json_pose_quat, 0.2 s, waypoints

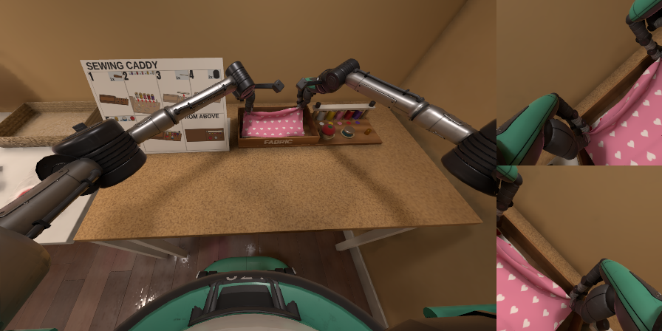R 693 -233 889, 14 0 -99, 97 22 14, 0, tips 16 34 124, 22 45 124, 7 44 125, -10 43 56, -22 42 51. L 673 -26 890, 13 0 -99, -98 13 -13, 0, tips 17 -32 124, 24 -45 124, 7 -44 124, -11 -43 56, -22 -42 51. Base. Camera 127 -3 1293, 57 -2 -82, -4 -100 0
{"right": {"position": [0.693, -0.233, 0.889], "rotation": [0.054, 0.624, 0.778, 0.045], "gripper": 0.000, "thumb": [0.016, 0.034, 0.124], "index": [0.022, 0.045, 0.124], "middle": [0.007, 0.044, 0.125], "ring": [-0.010, 0.043, 0.056], "little": [-0.022, 0.042, 0.051]}, "left": {"position": [0.673, -0.026, 0.890], "rotation": [0.050, -0.660, 0.749, -0.042], "gripper": 0.000, "thumb": [0.017, -0.032, 0.124], "index": [0.024, -0.045, 0.124], "middle": [0.007, -0.044, 0.124], "ring": [-0.011, -0.043, 0.056], "little": [-0.022, -0.042, 0.051]}, "base": [0.000, 0.000, 0.000]}

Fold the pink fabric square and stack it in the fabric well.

{"right": {"position": [0.704, -0.233, 0.885], "rotation": [0.059, 0.623, 0.778, 0.048], "thumb": [0.017, 0.055, 0.117], "index": [0.020, 0.036, 0.120], "middle": [0.005, 0.037, 0.120], "little": [-0.021, 0.042, 0.051]}, "left": {"position": [0.681, -0.027, 0.886], "rotation": [0.055, -0.660, 0.748, -0.048], "thumb": [0.017, -0.052, 0.117], "index": [0.020, -0.038, 0.120], "middle": [0.005, -0.037, 0.120]}}
